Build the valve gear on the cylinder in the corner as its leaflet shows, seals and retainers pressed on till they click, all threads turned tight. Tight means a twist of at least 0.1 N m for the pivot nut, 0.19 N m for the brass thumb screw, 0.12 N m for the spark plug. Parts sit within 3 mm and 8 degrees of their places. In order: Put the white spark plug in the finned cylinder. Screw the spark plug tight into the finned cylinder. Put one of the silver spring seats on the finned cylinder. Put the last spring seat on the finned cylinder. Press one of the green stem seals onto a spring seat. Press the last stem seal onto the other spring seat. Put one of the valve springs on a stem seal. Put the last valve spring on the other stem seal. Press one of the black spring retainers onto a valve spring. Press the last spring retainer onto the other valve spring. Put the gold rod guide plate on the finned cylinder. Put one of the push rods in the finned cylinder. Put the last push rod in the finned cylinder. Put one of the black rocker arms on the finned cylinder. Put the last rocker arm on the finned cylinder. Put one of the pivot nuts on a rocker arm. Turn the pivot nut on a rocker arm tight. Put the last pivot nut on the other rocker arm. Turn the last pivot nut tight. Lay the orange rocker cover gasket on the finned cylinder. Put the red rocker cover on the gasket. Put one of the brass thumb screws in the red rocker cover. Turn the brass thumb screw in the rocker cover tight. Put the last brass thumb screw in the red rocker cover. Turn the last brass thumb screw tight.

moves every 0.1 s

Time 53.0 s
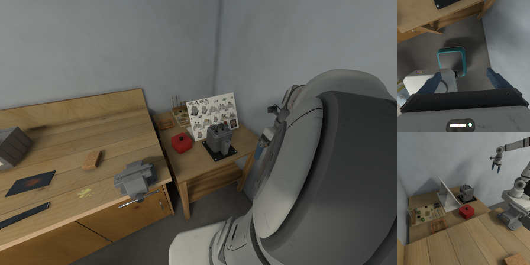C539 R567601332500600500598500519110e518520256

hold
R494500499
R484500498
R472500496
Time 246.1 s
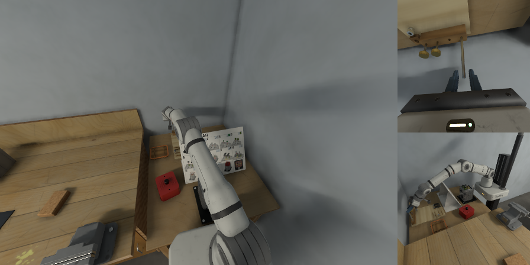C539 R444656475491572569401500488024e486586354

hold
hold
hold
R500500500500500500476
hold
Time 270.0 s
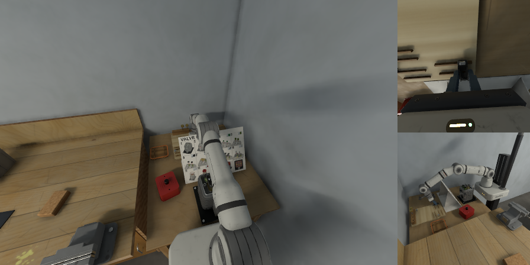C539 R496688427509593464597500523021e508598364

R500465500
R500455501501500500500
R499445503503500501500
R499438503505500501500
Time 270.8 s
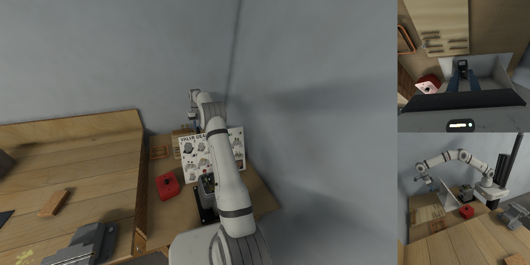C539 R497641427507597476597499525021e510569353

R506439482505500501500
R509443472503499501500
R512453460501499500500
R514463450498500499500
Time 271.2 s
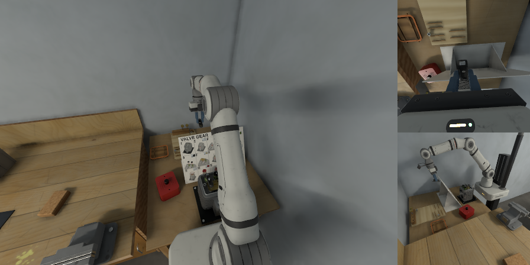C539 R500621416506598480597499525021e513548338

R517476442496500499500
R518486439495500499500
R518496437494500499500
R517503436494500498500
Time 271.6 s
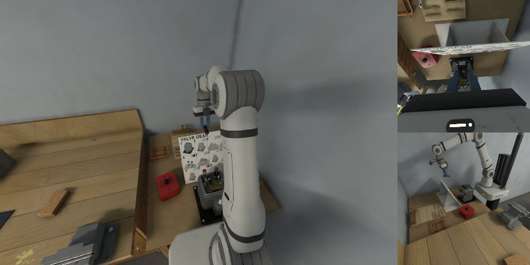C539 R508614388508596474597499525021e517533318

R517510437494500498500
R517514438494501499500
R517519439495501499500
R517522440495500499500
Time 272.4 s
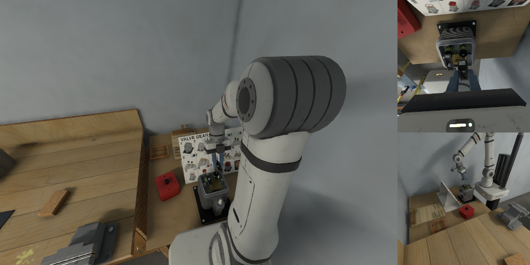C539 R520632341509593464597500524021e523521289

R505522480499500500500
R502519492
R501511499
R500503500
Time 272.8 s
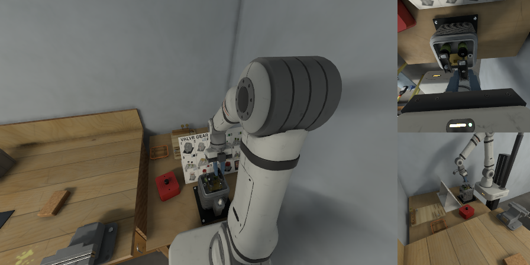C539 R521639337509593463597500524021e523522290

hold
hold
hold
hold
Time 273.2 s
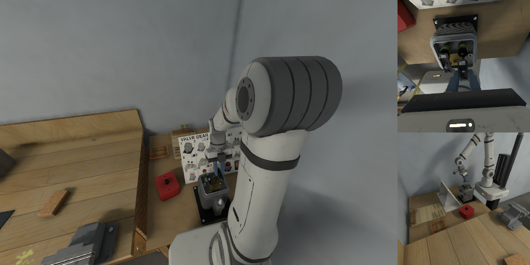C539 R521639337509593464597500524021e523522290

R501502501
R502506501
R501509501
R501512500
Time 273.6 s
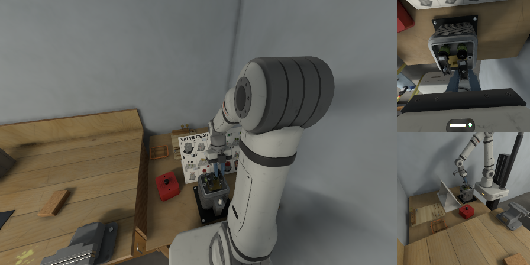C539 R521641338509593463597500524021e523522292

R500513500
R500512499
R500511500
R500508500
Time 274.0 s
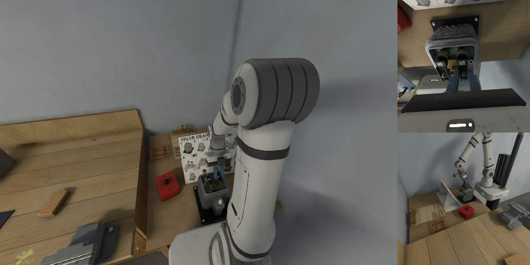C539 R521646338509593463597500524021e523523296

hold
hold
R501502500500500500510
R501502500500500500509
hold
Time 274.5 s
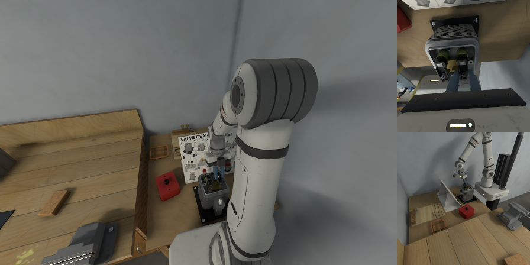C539 R522647338509593463597500524025e523523297

hold
hold
hold
hold
hold
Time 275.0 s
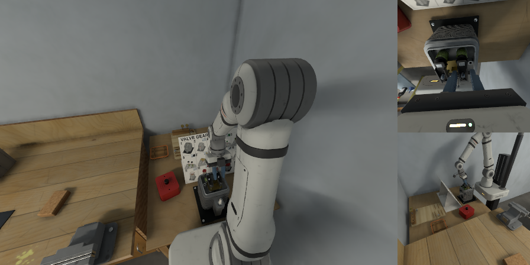C539 R522647338509593463597500524030e522523297

R499490500
R499480502
R494472510501495502500
R487468520502488504500
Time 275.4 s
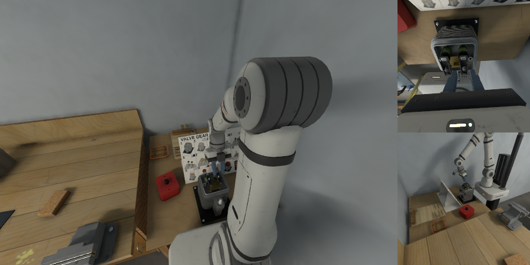C539 R520638341509593465596502529030e523522293

R478468535503480507500
R472470545504474510500
R468474550504471511500
R466476552505469510500
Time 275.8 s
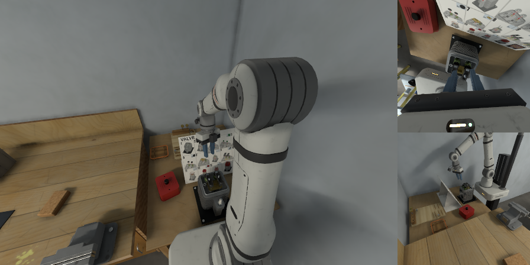C539 R508626359508596473577511562030e520523294

R465480552505467510500
R464483553505466509500
R463487554505464509500
R462490553506462509500
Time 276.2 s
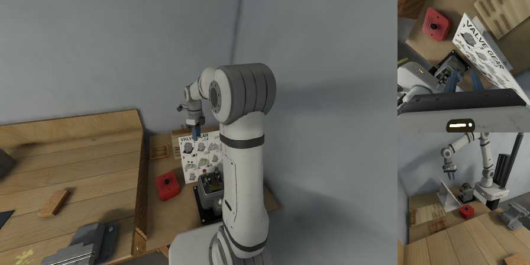C539 R493619381506598484535513593030e515527306

R461495553506461508500
R460501552506459507500
R458510551506457506500
R458518548505455505500
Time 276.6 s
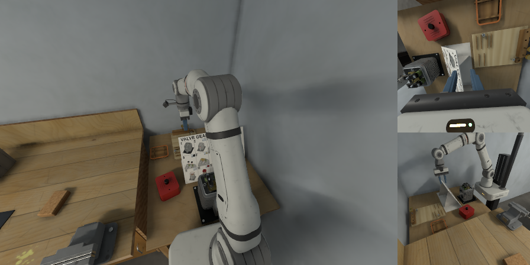C539 R476620403503600494474507596030e507536320

R460529543505455504500
R462539537504457504500
R467548529503461503500
R472555522503465502500
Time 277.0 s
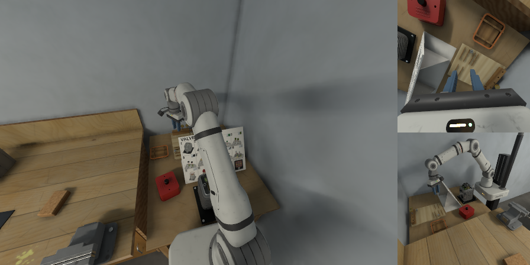C539 R461637418501600499423501564030e497550335

R478561515502471501500
R483564509501476501500
R488565505500482501500
R492564502500487501500
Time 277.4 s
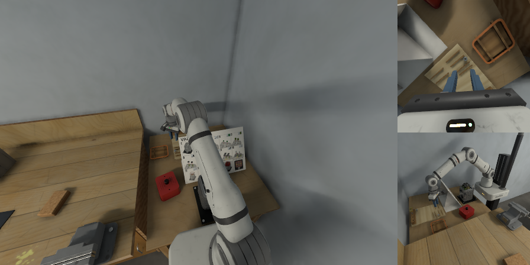C539 R454663422500600500407501536030e491564344

R495556501500492500500
R498545500
R500533499501499500500
R501523499
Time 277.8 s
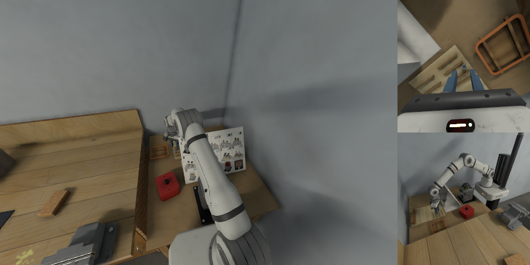C539 R453681422501600500405501531030e488574349

R500512499
R500504500
hold
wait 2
R499505498
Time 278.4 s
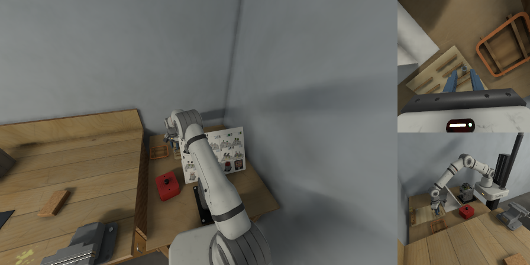C539 R453683422500600500405500531030e487576350

R498511497500499501500
R498514498
R498512499
R499509499
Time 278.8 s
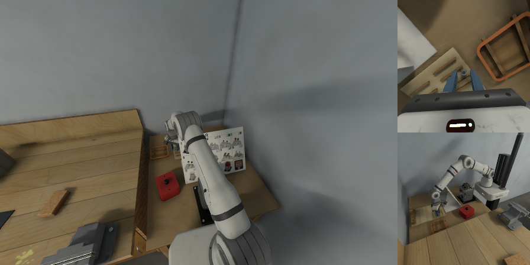C539 R452688421500600500405500530030e487578351

R500507499
R500505500
R500504501
hold
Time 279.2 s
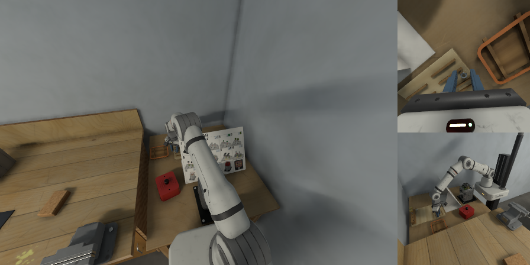C539 R452691421500600500405500530030e486580351

hold
R500500499500500500469
hold
hold
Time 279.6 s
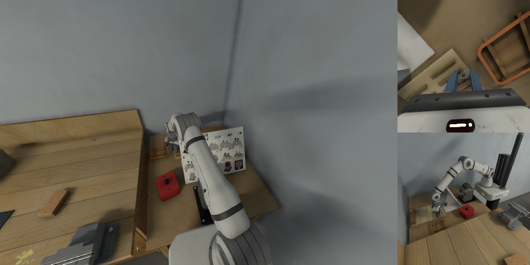C539 R452691421500600500405500530023e486580351

hold
hold
hold
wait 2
R501489500
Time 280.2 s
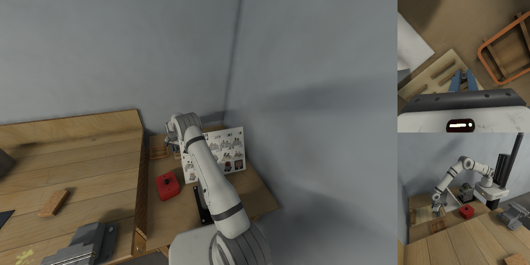C539 R452691421500600500405500530014e486580351

R501478500
R501464500
R503456499501500501500
R506445499502499501500
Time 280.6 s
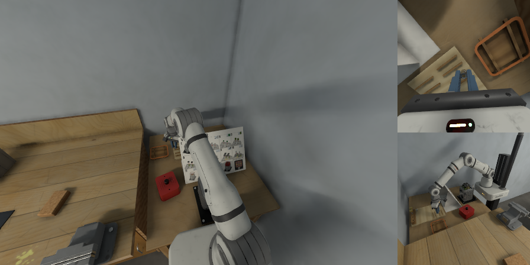C539 R453678421499600501405499530014e488572348

R510438497503499502500
R514435495504498502500
R518437492505498502500
R521439488505498502500
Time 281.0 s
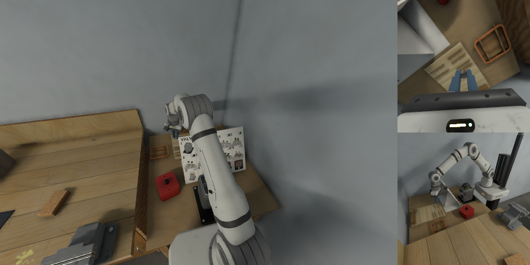C539 R458651419496600507404494528014e495554337

R524441485504498502500
R529445480504498501500
R532449474503498501500
R535456467502499500500
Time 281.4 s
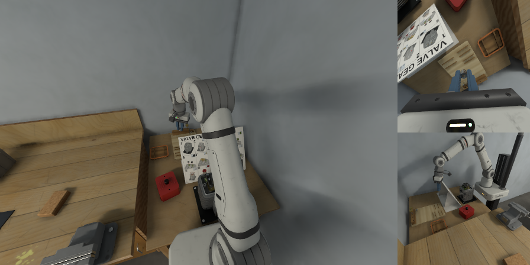C539 R470628410493599513404490524014e505537321

R538463461501499499500
R540474456
R541482452498500498500
R540491448497501498500
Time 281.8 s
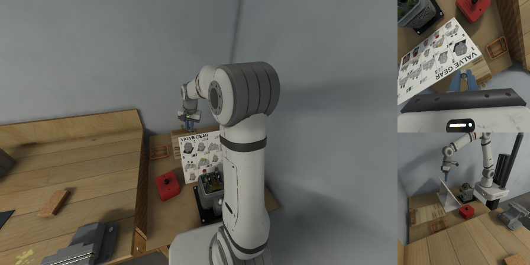C539 R486616392494599514403491523014e515525301

R539498447496501497500
R538505446495501497500
R537511446495501498500
R536516446495501498500
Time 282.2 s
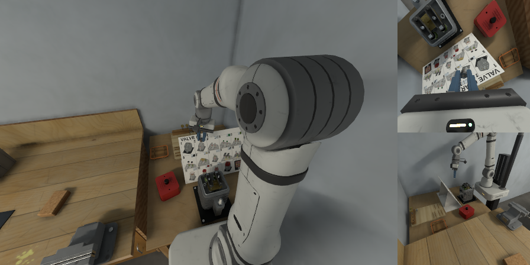C539 R502617369497600509403495525014e522520281

R535520446495501498500
R533524447495501498500
R531526450495501498500
R525526458496501499500
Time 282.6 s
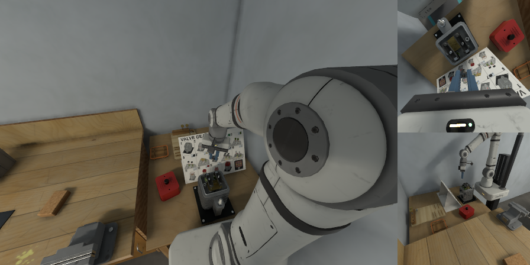C539 R516626347499600503404498527014e525519267

R519525468497501499500
R511523482498501499500
R505519492
R501511498
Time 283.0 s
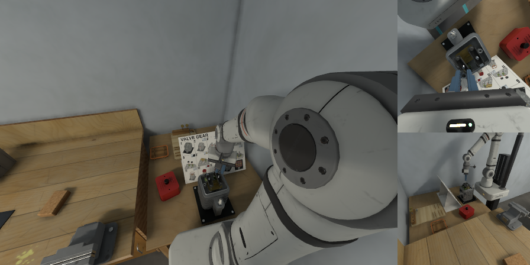C539 R521636338500600500404500528014e525519266

hold
R500500500
hold
R500501500
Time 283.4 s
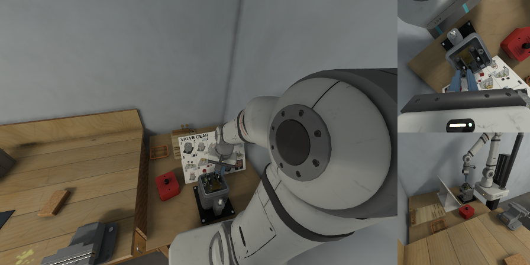C539 R521637338500600500404500528014e525519267

R500504499
R500507498
R500511499
R500513500
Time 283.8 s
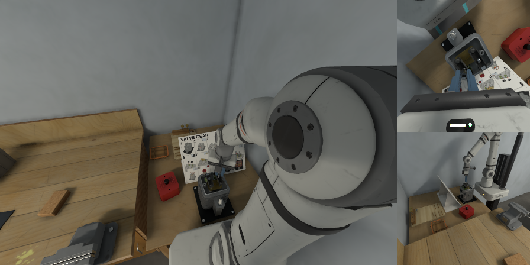C539 R521640338500600500404500528014e525519269

R500513500
R500510500
R500505499
hold
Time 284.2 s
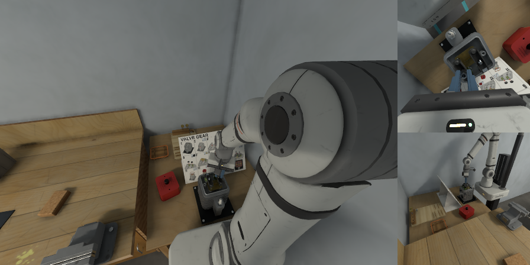C539 R521643338500600500404500528014e525519272

hold
R501503500
R501502500500504500500
R501502500500523500500
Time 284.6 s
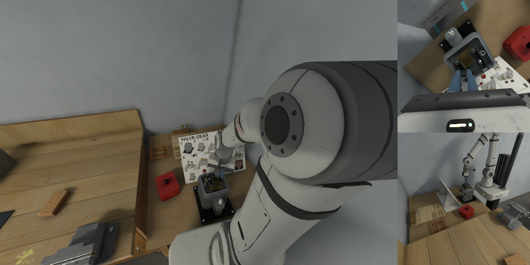C539 R521643338500600500406500533014e525519272

R501502500500543500500
R501502500500554500500
R501502500499557500500
R501502500499557500500
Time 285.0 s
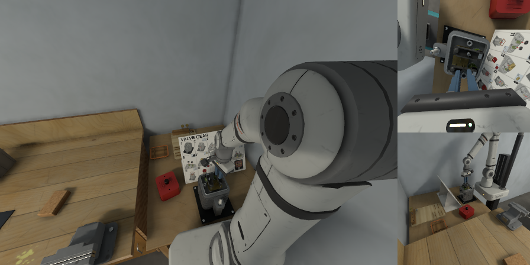C539 R521643338500600500446500584014e525519272

R501501500500557500500
R501501499500557500500
R502501499499557500500
R502501499499557500500
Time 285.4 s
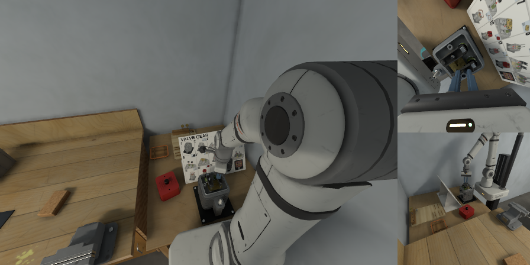C539 R521643338500600500535500594014e525519272

R502501499499557500500
R501501498499557500500
R501501498499557500500
R501501498499557500500
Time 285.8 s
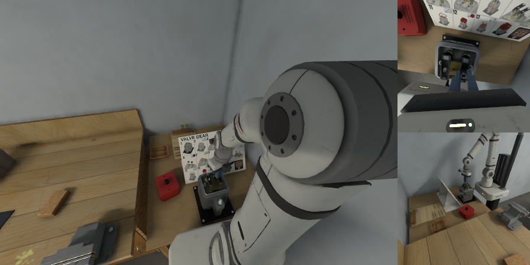C539 R521643338500600500592500538014e525519272

R501501498499557501500
R501501498499557501500
R500501498499557500500
R500501498499557500500
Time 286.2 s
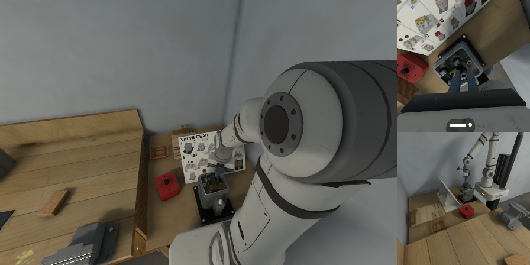C539 R521644338500600500591500459014e525519272

R500501498499557501500
R500501498499558501500
R500501498499558501500
R499501498499557500500
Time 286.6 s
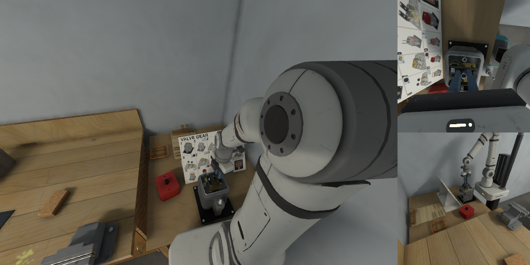C539 R521644338500600500531500405014e525519272

R499501498500557500500
R499501499500557501500
R499501499499557501500
R499501499500557501500
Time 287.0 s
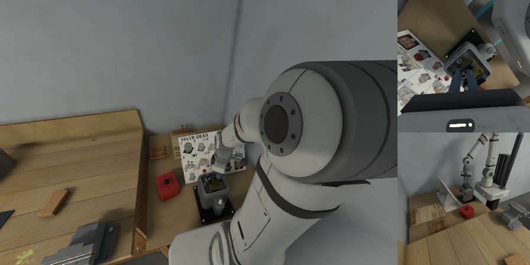C539 R521644338500600500452500412014e525519272

R499501499500557501500
R499501500500557500500
R500501500499553500500
R500501500500534501500
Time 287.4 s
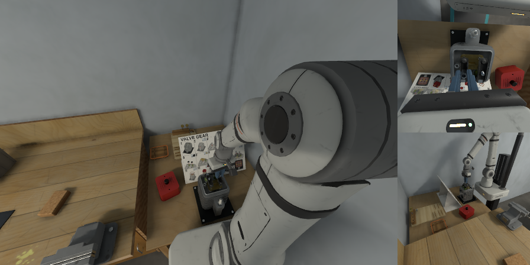C539 R521644338500600500405500470014e525519272

R500501500500514500500
hold
hold
R500501500500500500512
hold
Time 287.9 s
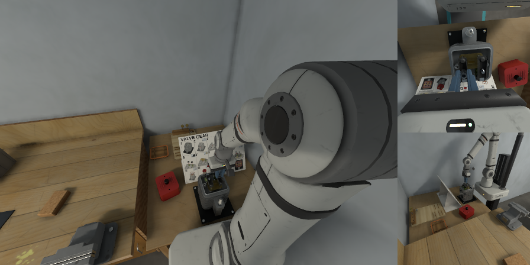C539 R521644338500600500403500475014e525519272

hold
hold
R500499500500497500500
R500499500500478500500
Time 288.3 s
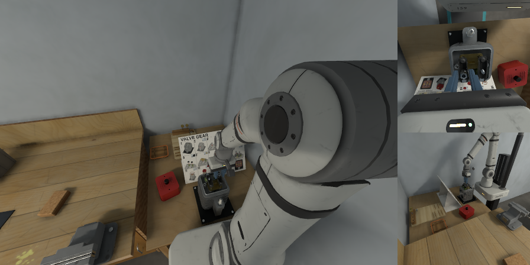C539 R521644338500600500404500470026e525519272

R500500500500457500500
R500500500500447500500
R500500500500445500500
R500500500500445500500
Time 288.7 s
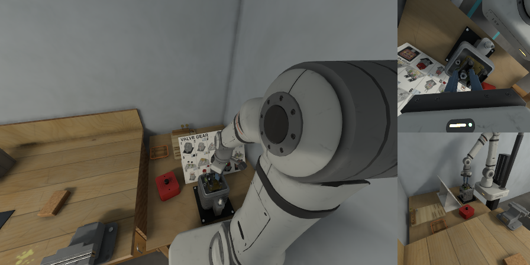C539 R521644338500600500451500413026e525519272

R500500500500445500500
R500500500500445500500
R500500500500445500500
R500500500500445500500
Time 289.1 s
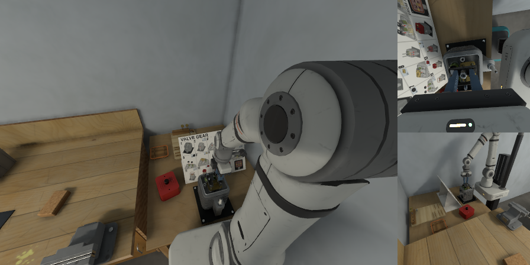C539 R521644338500600500529500404026e525519273

R500500500500445500500
R500500500500445500500
R500500500500445500500
R500500500500445500500
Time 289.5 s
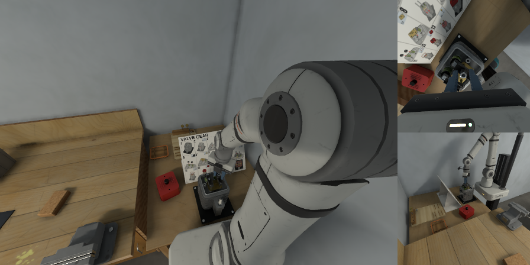C539 R521644338500600500589500455026e525519273

R500499500500445500500
R500499500500445500500
R500500500500445500500
R500500500500445500500
